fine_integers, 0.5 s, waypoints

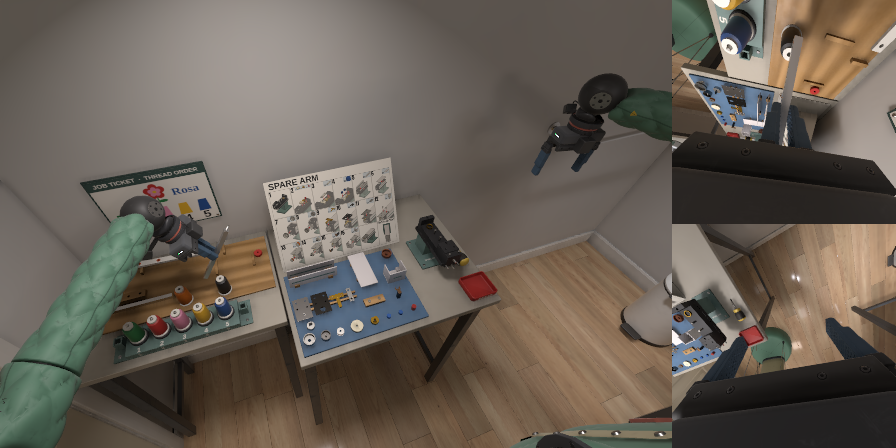R 755 -341 1189, 0 0 -100, 0 -100 0, 110. L 705 626 1035, 10 -47 -88, 98 19 1, 11. Base. Camera 126 361 1722, 68 -9 -73, -13 -99 0
75510,-34060,118870,31406,5,-47,11000,70511,62620,103488,17251,20922,-4305,1129,0,0,0

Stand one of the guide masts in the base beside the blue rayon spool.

75388,-34103,118958,31408,3,-32,11000,62378,58249,102164,14451,17556,-7605,15,4,-3,-7
